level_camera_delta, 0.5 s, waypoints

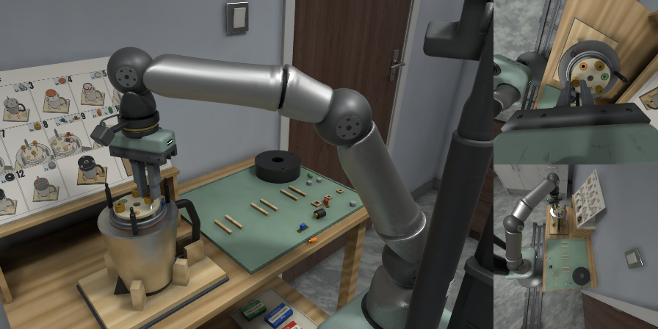R -186 368 622, 0 100 0, -94 0 34, 17. Base. Camera 620, 0 45 89, 100 0 0

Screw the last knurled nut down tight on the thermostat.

R501505501500500500484 B500500500
